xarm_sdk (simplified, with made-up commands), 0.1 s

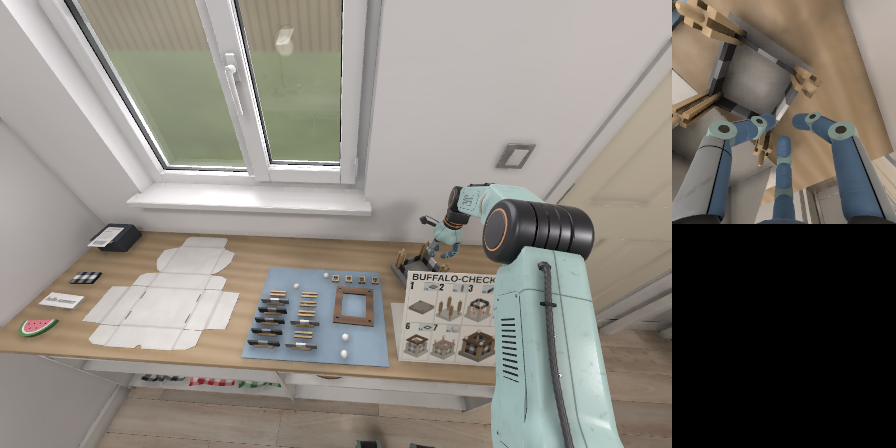R 618 -134 133, 2 0 -100, 43 -90 1, 24, tips 0 -20 146, 17 10 146, -17 10 147. Base. Camera 54 215 790, 73 5 -69, 6 -100 0
arm.set_servo_cartesian([617.9, -134.1, 133.1, 179.5, -1.2, 25.6])
arm.set_gripper_position(142)
arm.move_thumb(0.0, -19.9, 146.2)
arm.move_index(16.9, 10.0, 146.3)
arm.move_middle(-17.4, 9.9, 146.7)
base.move(0.0, 0.0, 0.0)

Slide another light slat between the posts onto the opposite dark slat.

arm.set_servo_cartesian([611.0, -119.5, 159.1, 179.5, -1.2, 26.1])
arm.set_gripper_position(141)
arm.move_thumb(0.0, -19.8, 146.1)
arm.move_index(17.2, 10.1, 146.4)
arm.move_middle(-17.3, 9.7, 146.7)
base.move(-0.2, 0.2, 0.0)
